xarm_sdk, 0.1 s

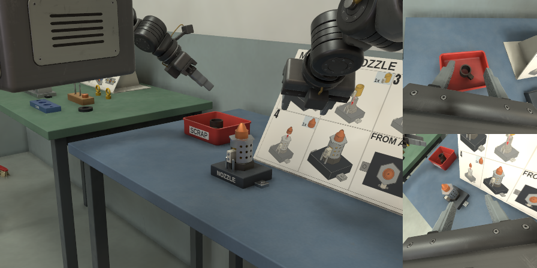R 483 -233 201, 58 53 -62, 59 -79 -13, 60. L 707 208 159, 64 -37 -68, -50 -87 0, 60. Base. Camera -269 -645 395, 72 64 -28, 66 -75 -1
right.set_servo_cartesian([483.0, -232.9, 201.1, -168.4, -51.1, 27.8])
right.set_gripper_position(467)
left.set_servo_cartesian([706.9, 208.2, 158.9, -179.8, -47.2, -30.2])
left.set_gripper_position(463)
base.move(0.0, 0.0, 0.0)

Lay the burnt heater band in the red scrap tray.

right.set_servo_cartesian([483.1, -233.0, 201.2, -168.4, -51.1, 27.7])
left.set_servo_cartesian([699.1, 213.2, 175.3, -180.0, -46.9, -30.1])
base.move(0.1, 0.0, 0.0)
